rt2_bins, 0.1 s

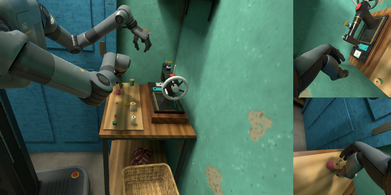R 442 284 74, 29 18 -94, -51 86 0, 42, tips 17 17 123, 26 76 125, 6 76 125, -13 40 66. L 592 351 284, 17 30 -94, -87 49 0, 31, tips 17 -22 123, 26 -70 124, 6 -71 124, -13 -40 67. Base. Camera 332 -662 548, 26 82 -50, 96 -25 10

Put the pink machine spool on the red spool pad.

0 128 129 122 128 128 128 151 128 130 128 128 126 128 128 126 128 128 128 128 128 128 128 128 128 128 172 128 128 128 128 128 128 128 128 128 128 128 128 128 128 128
